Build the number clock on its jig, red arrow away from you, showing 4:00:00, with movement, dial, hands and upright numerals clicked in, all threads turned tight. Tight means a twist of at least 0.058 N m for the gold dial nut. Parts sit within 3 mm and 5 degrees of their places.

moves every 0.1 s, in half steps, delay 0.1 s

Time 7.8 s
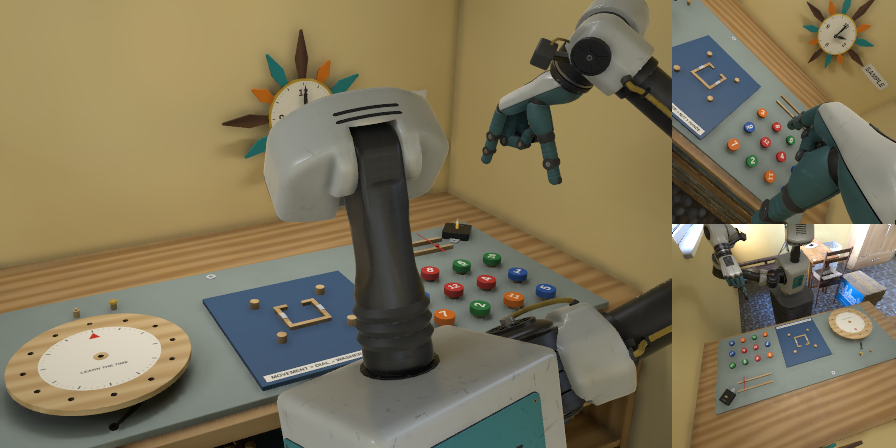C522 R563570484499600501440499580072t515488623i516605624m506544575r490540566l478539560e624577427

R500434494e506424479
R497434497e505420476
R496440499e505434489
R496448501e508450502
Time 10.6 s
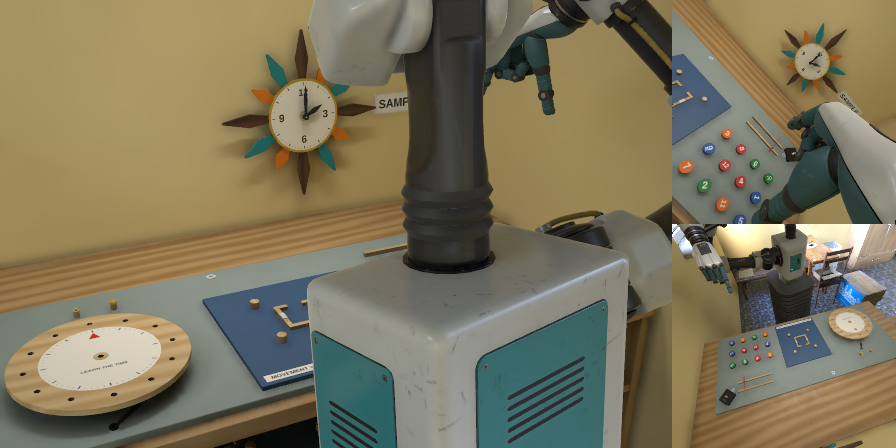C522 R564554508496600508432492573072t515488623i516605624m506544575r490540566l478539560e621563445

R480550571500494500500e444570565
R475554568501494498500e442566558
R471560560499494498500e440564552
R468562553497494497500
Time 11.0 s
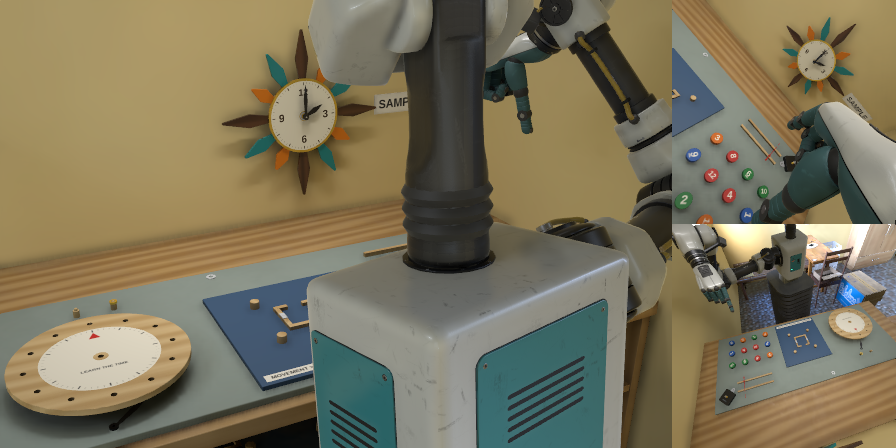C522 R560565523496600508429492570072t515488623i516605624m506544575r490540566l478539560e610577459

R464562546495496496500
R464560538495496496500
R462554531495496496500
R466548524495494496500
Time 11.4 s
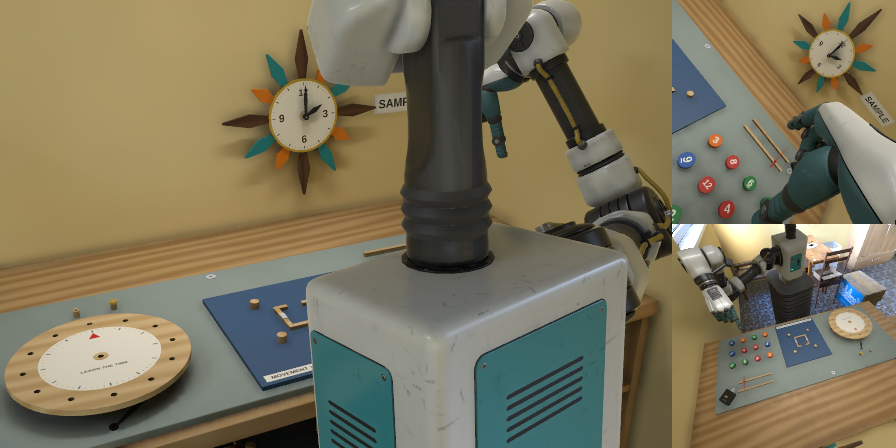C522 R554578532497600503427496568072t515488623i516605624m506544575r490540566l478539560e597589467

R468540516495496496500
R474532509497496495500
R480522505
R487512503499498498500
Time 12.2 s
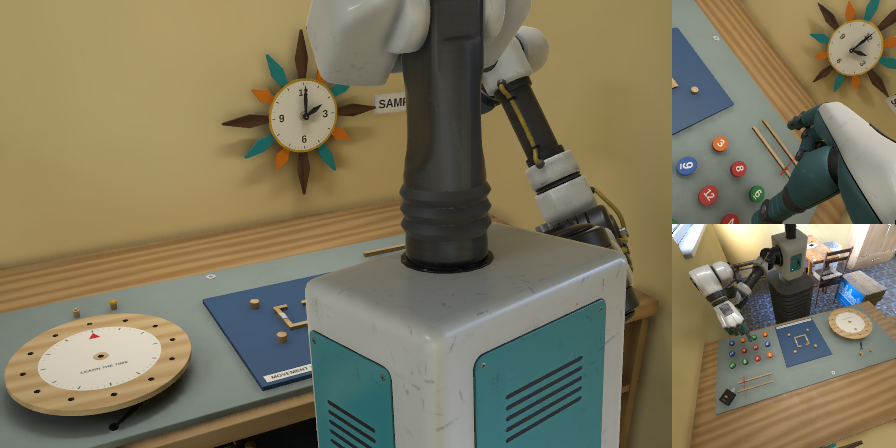C522 R547588536500600499425501566072t515488623i516605624m506544575r490540566l478539560e585597472

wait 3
R497494495
R498492493
hold
hold
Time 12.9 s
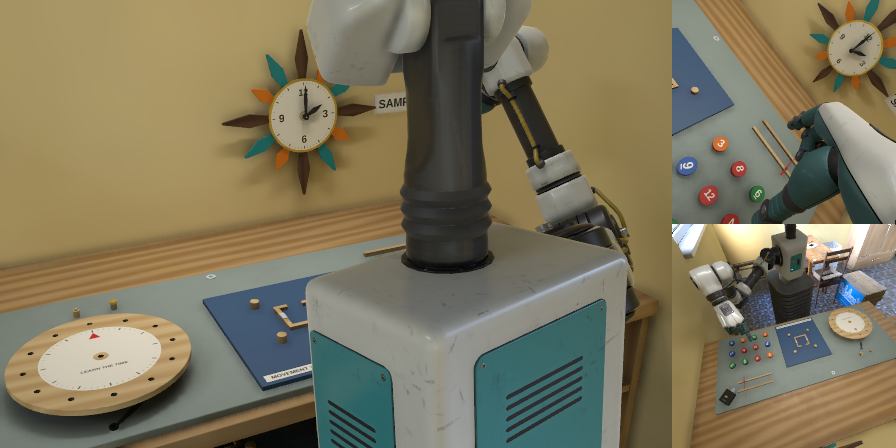C522 R547587536500600499425501566072t515488623i516605624m506544575r490540566l478539560e585597472

hold
hold
B499497502
B498491506
B496484511
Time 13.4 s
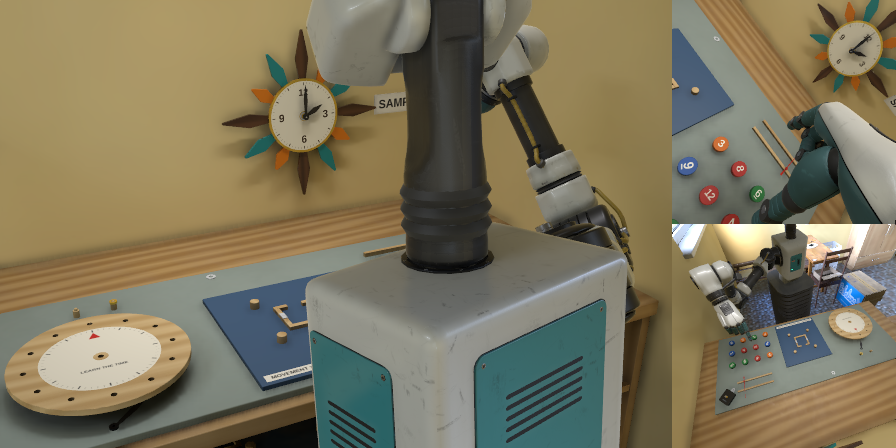C522 R547587536501600499424501566072t515488623i516605624m506544575r490540566l478539560e586597472

B495478515
B494473518
B493468521
B491463525
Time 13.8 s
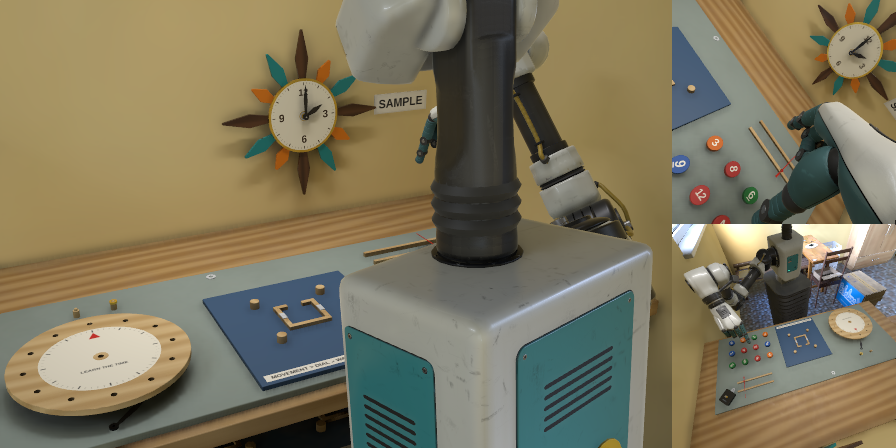C522 R548587540500600499422501563072t515488623i516605624m506544575r490540566l478539560e589597478

B491459528
B491456530
B490453531
B489452532
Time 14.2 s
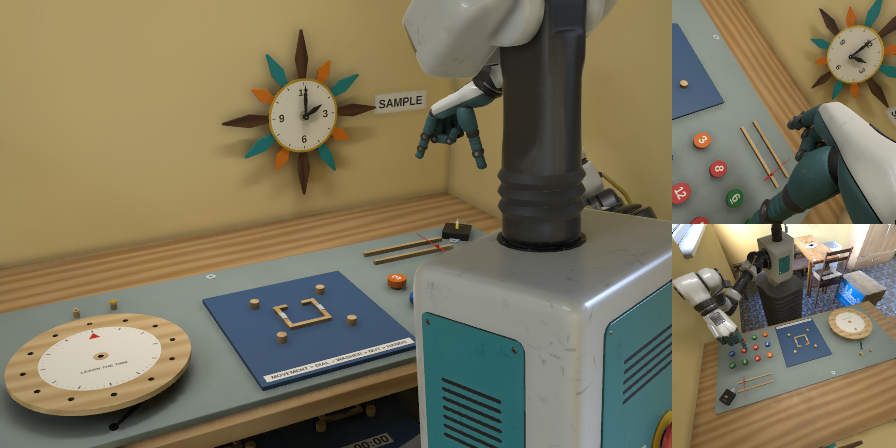C522 R549587549500600500417501556072t515488623i516605624m506544575r490540566l478539560e595597490

B489452533
B490453532
B490454531
B491456529
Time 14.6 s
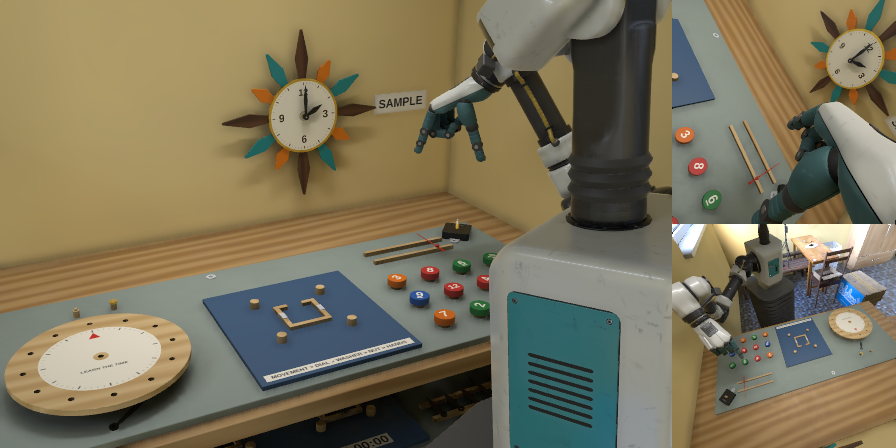C522 R550587559500600499412501548072t515488623i516605624m506544575r490540566l478539560e601597504

B492460527
B492464524
B493469521
B494475517
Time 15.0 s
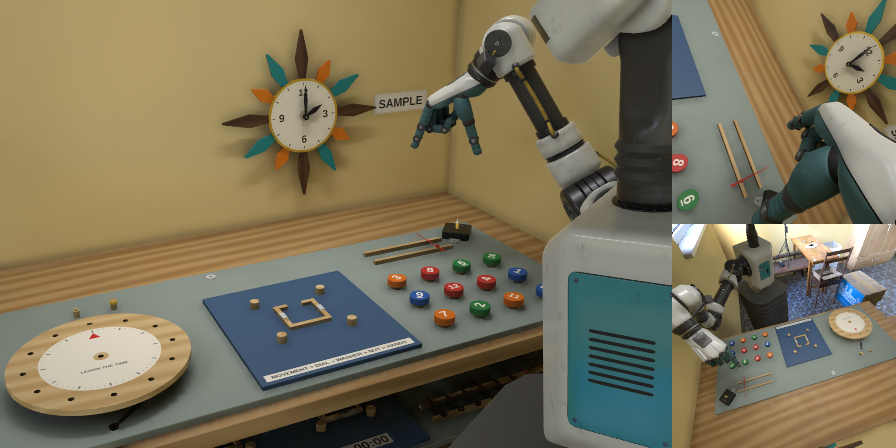C522 R550587568501600499409501541072t515488623i516605624m506544575r490540566l478539560e605597518

B495480514
B496487509
B498493505
hold
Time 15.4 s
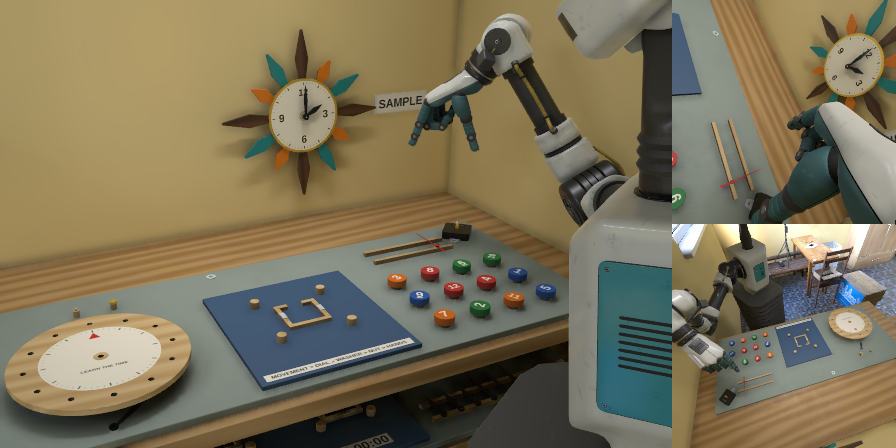C522 R550587573501600500407501537072t515488623i516605624m506544575r490540566l478539560e607597525

hold
hold
hold
hold
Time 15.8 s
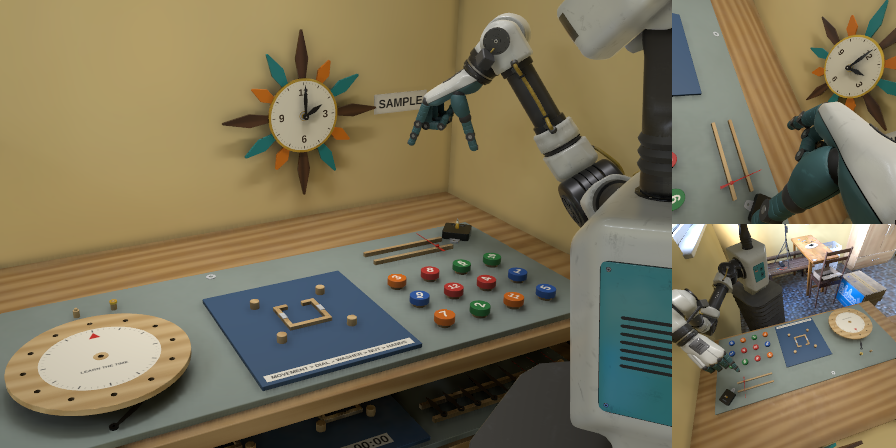C522 R549587572501600500407501537072t515488623i516605624m506544575r490540566l478539560e607597525

R502496499
hold
hold
R501498496t500501500i500499500
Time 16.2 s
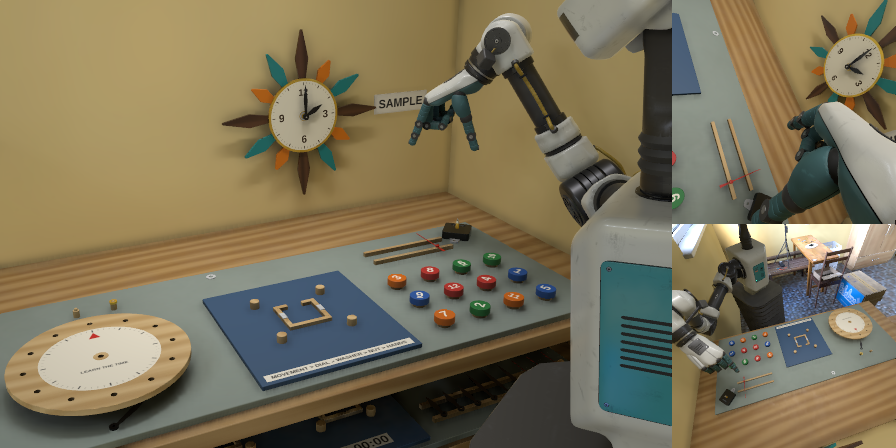C522 R550587573501600500407501537072t515488623i516605624m506544575r490540566l478539560e607597525

R504504501t500512501i499489501
R507510506500498500500
R507518510t500515501i500485501
R509524511500498500500t500513500i500486500
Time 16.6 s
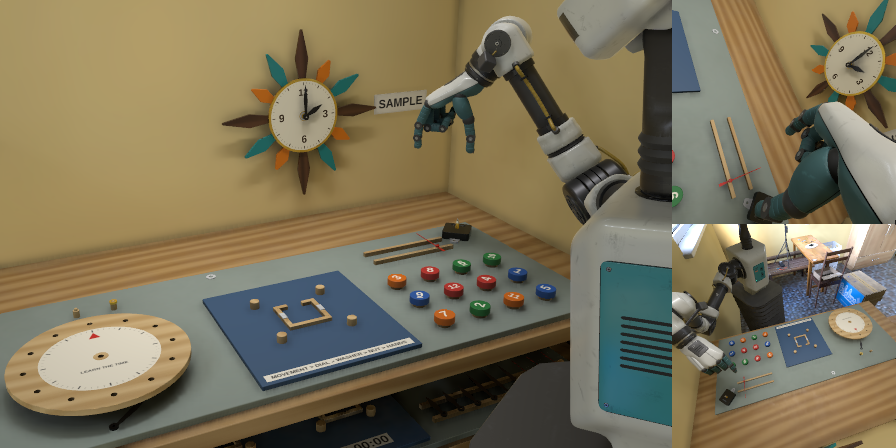C522 R550589574501600500407501536056t515498624i515595625m506544575r490540566l478539560e609597525

R511528513500498500500t500514500i500487500
R512530516502496501500t500513500i500488500
R512532518t500512500i500487500
R514532518500496500500t500510500i500488500
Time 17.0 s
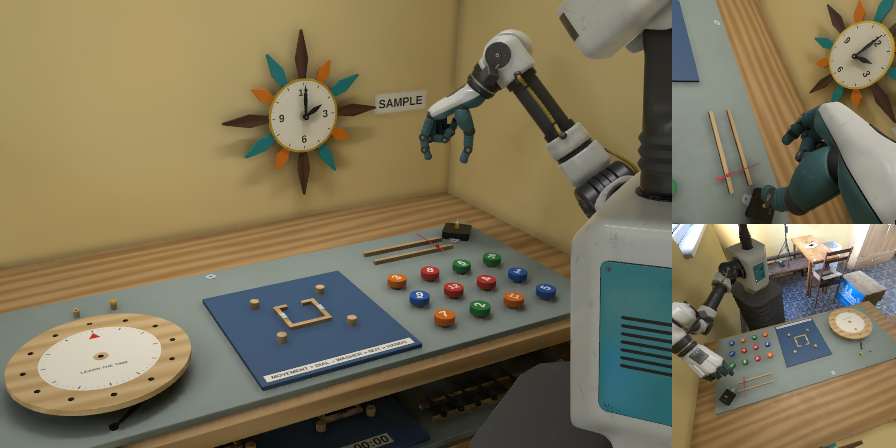C522 R552595577501600500406501534032t515514624i515579625m506544575r490540566l478539560e614598524

R514534516500496500500t500509500i500488500
R512534516500496500500t500509500i500496500
R514532518502496501500t500508500i500495500
R512532518t500503500i500497500
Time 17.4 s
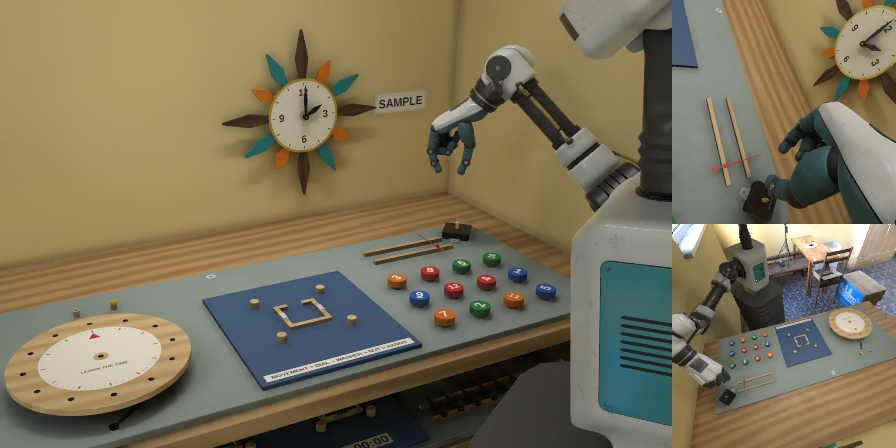C522 R555603582501600500405501532015t515525624i515568625m506544575r490540566l478539560e618598523

R514532518500496500500i500499500
R512532518500496500500t501512497i502487497m500500498r500501499l501500499
R512534518t500501500i500499500m500500499r500501500l501500500
R512534516502496501500t501512497i501488497m500500498r500500499l500500499
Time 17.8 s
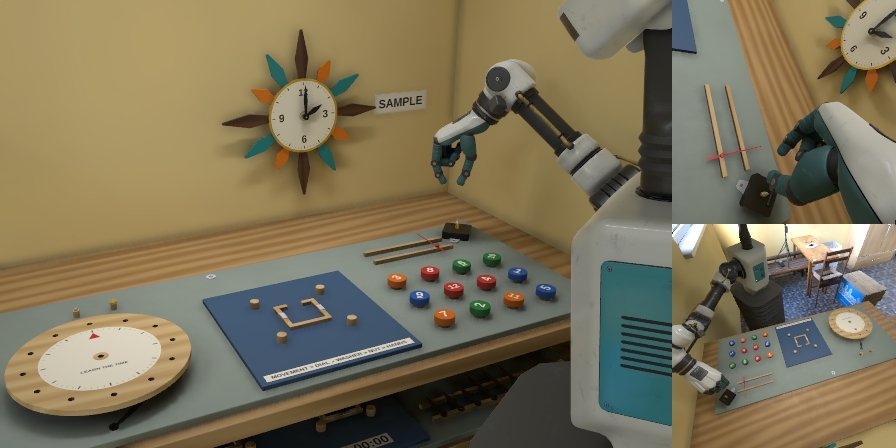C522 R557610586500600500404501529005t516532623i516560624m506544574r490540566l479539559e620599523

R514534516t499495501i498506501m500500501r500500501l500500501
R514532516500496500500
R514532516500496500500i499507502
R512532518
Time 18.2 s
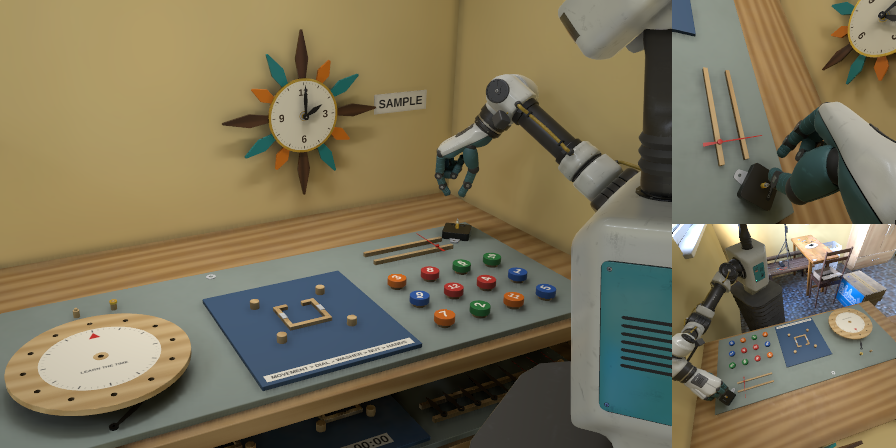C522 R560617590500600500404500527008t515531624i515563625m506544574r490540566l479539560e620600522

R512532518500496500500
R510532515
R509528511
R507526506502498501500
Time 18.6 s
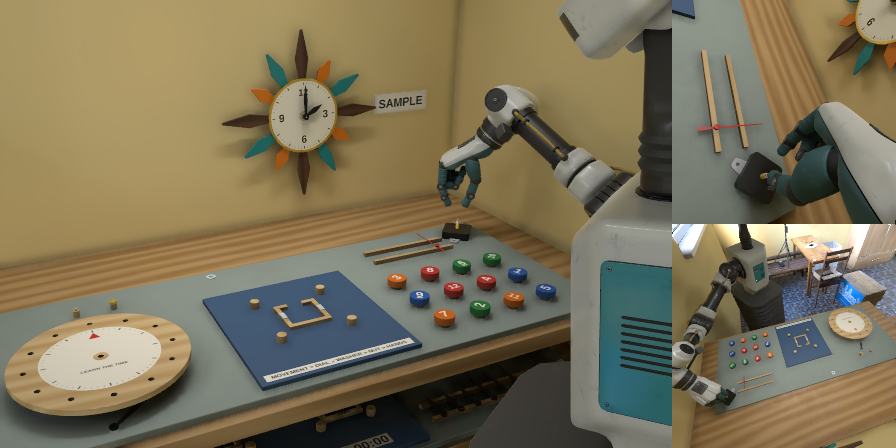C522 R562625594500600499403500525010t515529624i515564626m506544574r490540566l479539560e618602522

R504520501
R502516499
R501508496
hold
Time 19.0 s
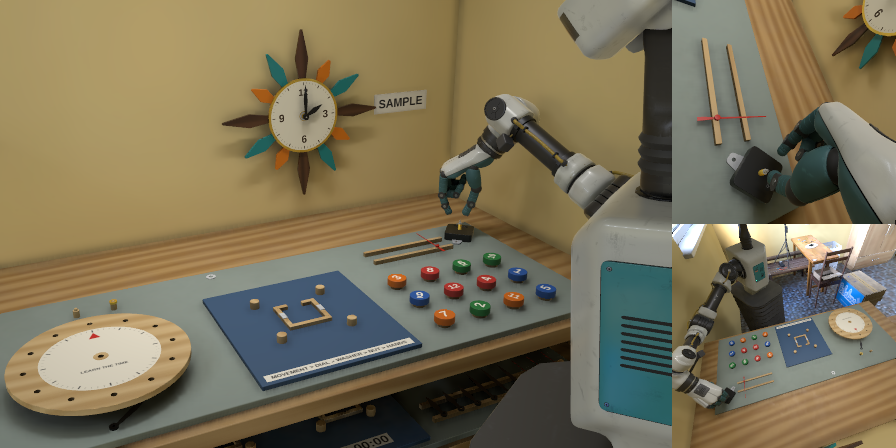C522 R563629595500600500403500524010t515529624i515564626m506544574r490540566l479539560e618603522

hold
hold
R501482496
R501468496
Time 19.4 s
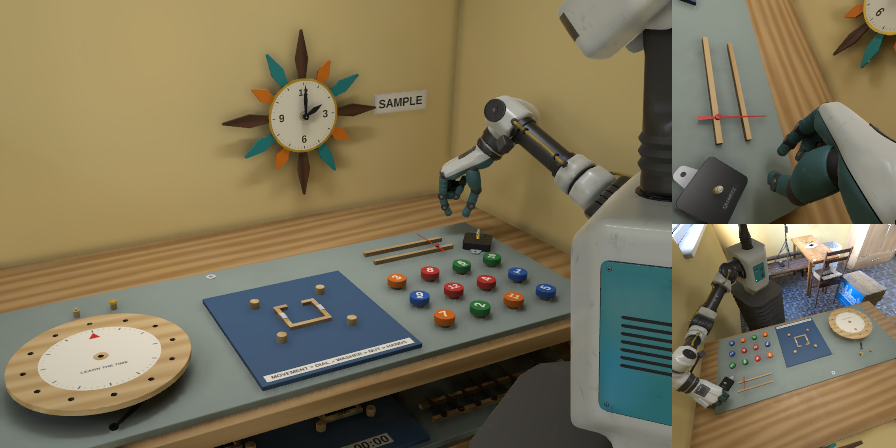C522 R562629595500600500403500524010t515529624i515564626m506544574r490540567l479539560e618603522

R501460496
R501466496
R501478496
hold
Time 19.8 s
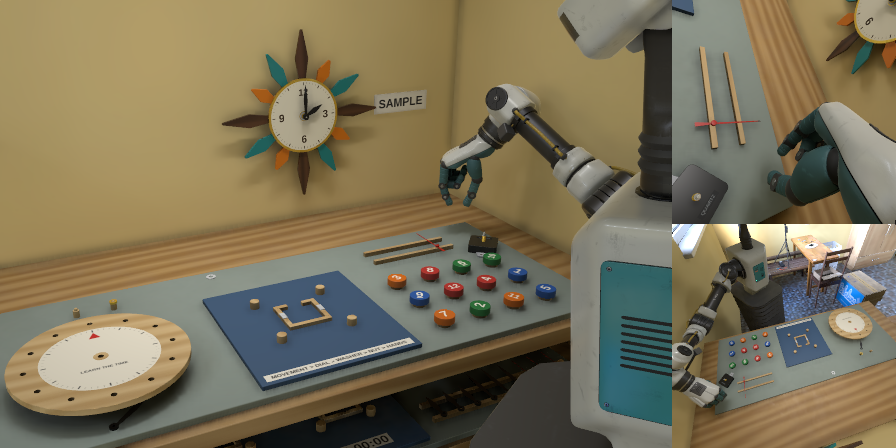C522 R563623595500600500403500524010t515529624i515564626m506544574r490540567l479539560e617601522

hold
B500501500
B502508500
B506522500
B511537500
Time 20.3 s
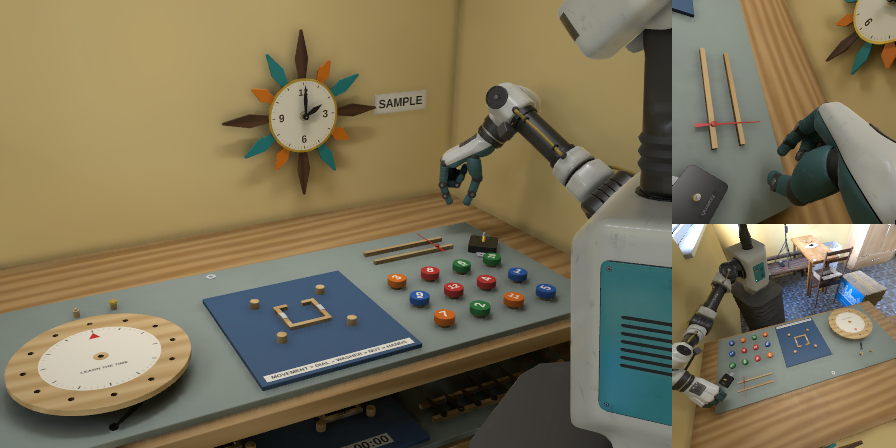C522 R562623595500600500403500524010t515529624i515564626m506544574r490540567l479539560e616601522

R491490487 B514548499
B516555499
B516555499
B514550500
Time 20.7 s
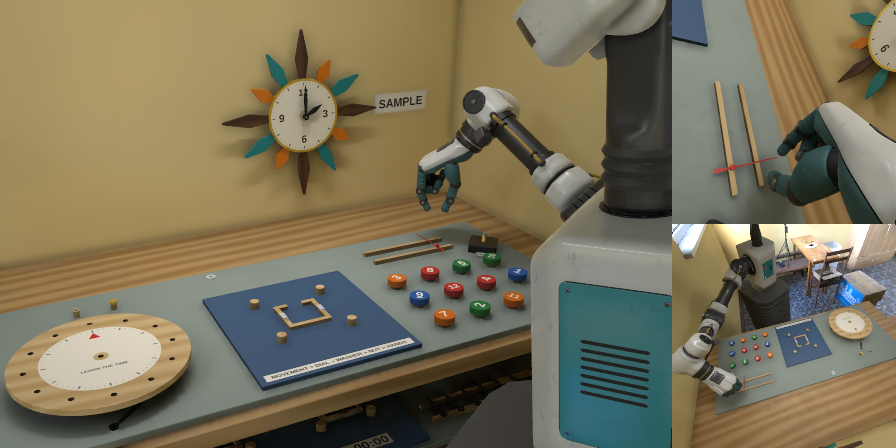C522 R547622581500600500403500524010t515529624i515564626m506544574r490540567l479539560e602601509

B511540500
B507526500
B503510500
hold
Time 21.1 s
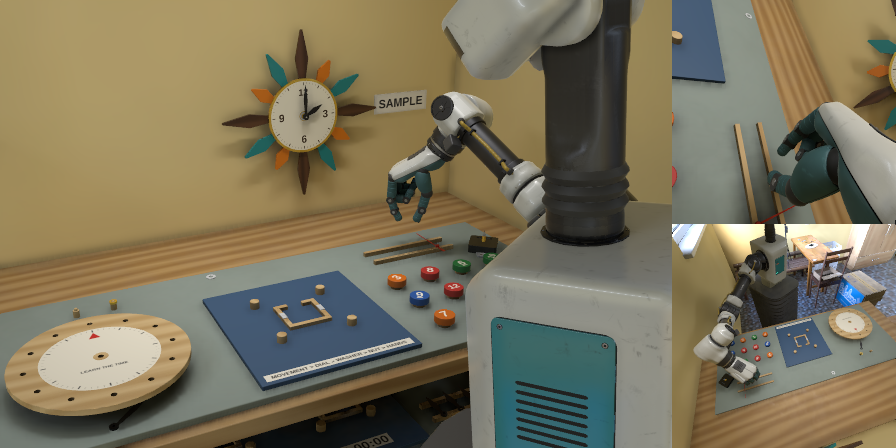C522 R533623570500600500403500524010t515529624i515564626m506544574r490540567l479539560e588601498

hold
hold
hold
hold
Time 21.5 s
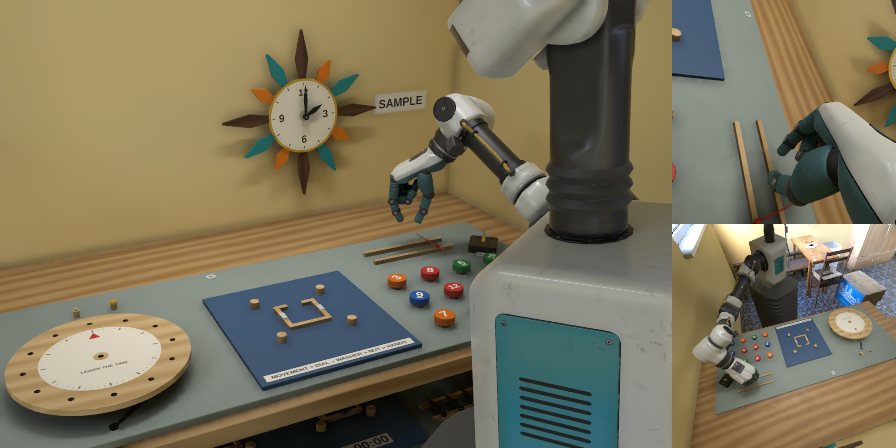C522 R535623571500600500403500524010t515529624i515564626m506544574r490540567l479539560e588601498

hold
hold
hold
hold
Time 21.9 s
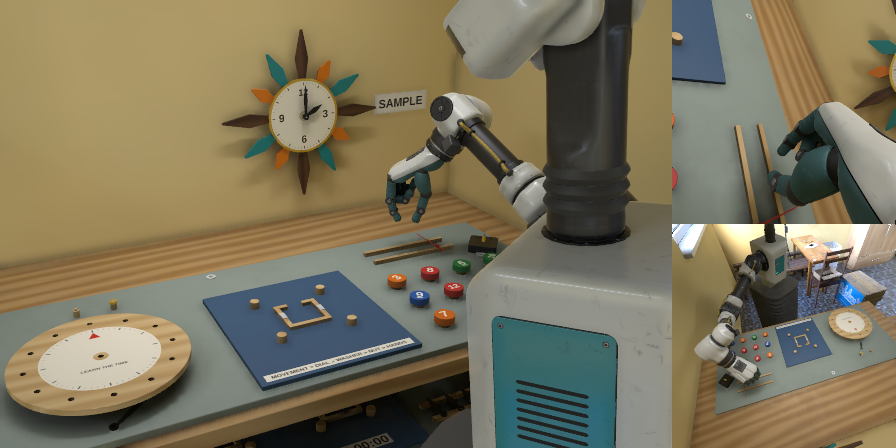C522 R534623570500600500403500524010t515529624i515564626m506544574r490540567l479539560e588601498

hold
R506496502500530500500
R510498507500558500500
R518498509500574500500
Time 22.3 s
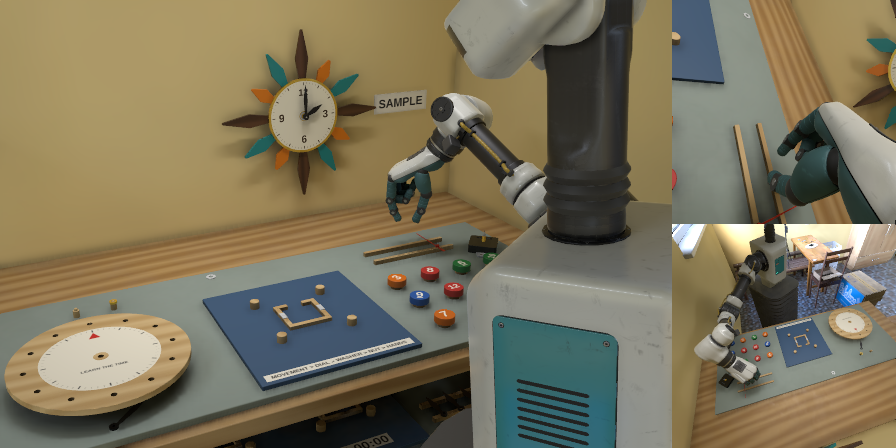C522 R534623571500600500405500530010t515529624i515564626m506544574r490540567l479539560e590601497

R518496509502576501500
R518496509502578501500
R520498510500578500500
R522498510500578500500
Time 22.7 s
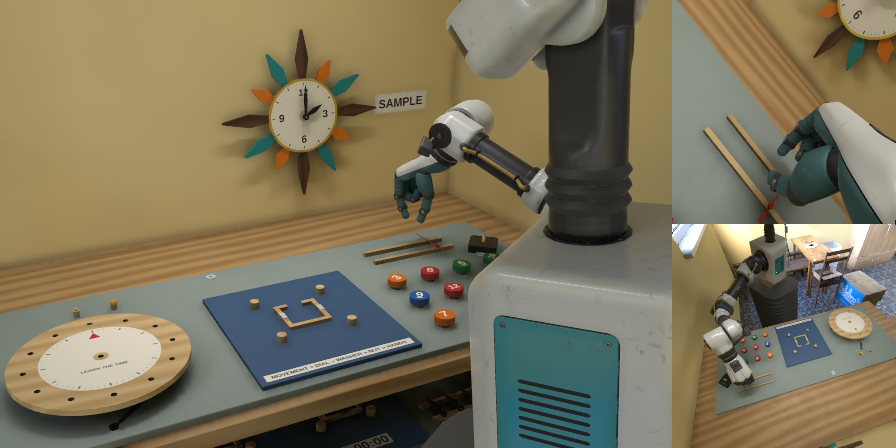C522 R537623573500600500432500573010t515529624i515564626m506544574r490540567l479539560e600601495

R526500510500578500500
R528498510500578500500
R533498509500576500500
R535498508500576500500
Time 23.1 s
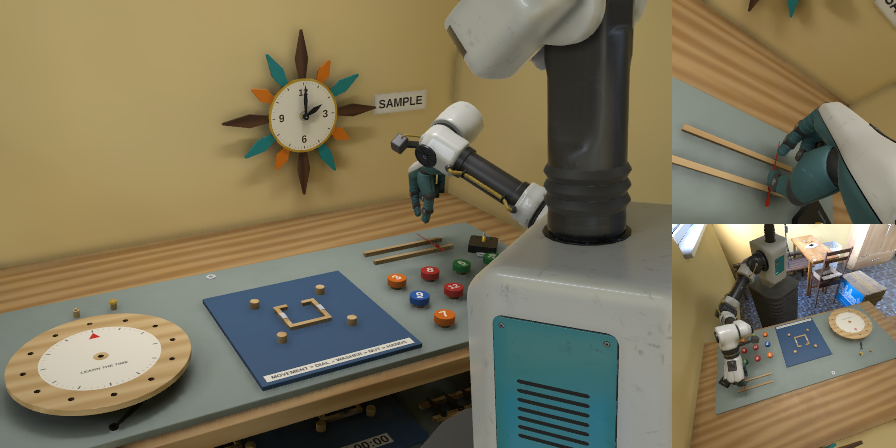C522 R542624576500600500478500598010t515529624i515564626m506544574r490540567l479539560e596607494

R538498506501578498500
R542498508501578498500
R542498506499578498500
R548498507498576499500
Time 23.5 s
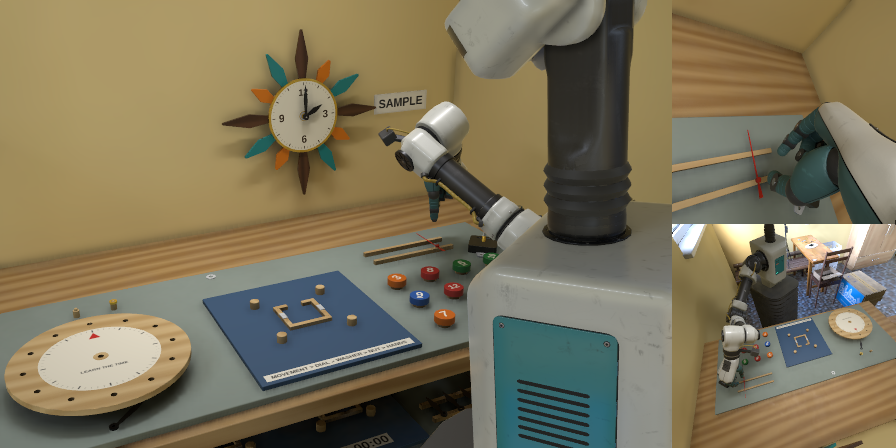C522 R550624578499600501529500596010t515529624i515564626m506544574r490540567l479539560e582613494

R550500506498578499500
R557500506501576498500
R557500506501576498500
R561498505500576500500
